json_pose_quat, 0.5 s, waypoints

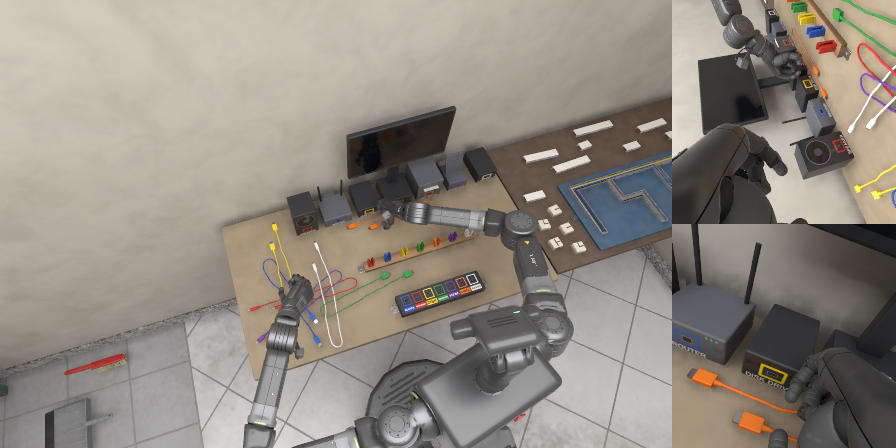R 648 -141 45, 8 33 -94, 97 -23 0, 16, tips 17 24 106, 17 67 107, 6 43 74, -10 41 66, -21 39 59. L 515 268 228, 84 7 -53, -8 100 0, 29, tips 15 -17 124, 15 -77 125, 6 -44 75, -10 -40 66, -21 -39 60. Base. Camera 16 347 1461, 43 -21 -88, -49 -87 -4
{"right": {"position": [0.648, -0.141, 0.045], "rotation": [0.107, -0.773, -0.610, -0.138], "gripper": 0.016, "thumb": [0.017, 0.024, 0.106], "index": [0.017, 0.067, 0.107], "middle": [0.006, 0.043, 0.074], "ring": [-0.010, 0.041, 0.066], "little": [-0.021, 0.039, 0.059]}, "left": {"position": [0.515, 0.268, 0.228], "rotation": [0.483, -0.037, 0.875, 0.018], "gripper": 0.029, "thumb": [0.015, -0.017, 0.124], "index": [0.015, -0.077, 0.125], "middle": [0.006, -0.044, 0.075], "ring": [-0.010, -0.040, 0.066], "little": [-0.021, -0.039, 0.060]}, "base": [0.000, 0.000, 0.000]}

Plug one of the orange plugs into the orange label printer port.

{"right": {"position": [0.651, -0.124, 0.017], "rotation": [0.105, -0.774, -0.609, -0.136], "gripper": 0.015, "thumb": [0.017, 0.026, 0.107], "index": [0.017, 0.068, 0.108], "middle": [0.006, 0.043, 0.075], "ring": [-0.010, 0.040, 0.066], "little": [-0.021, 0.039, 0.060]}, "left": {"position": [0.516, 0.268, 0.228], "rotation": [0.484, -0.042, 0.874, 0.020], "thumb": [0.015, -0.016, 0.124], "index": [0.016, -0.078, 0.125], "middle": [0.006, -0.044, 0.074], "little": [-0.021, -0.039, 0.059]}}
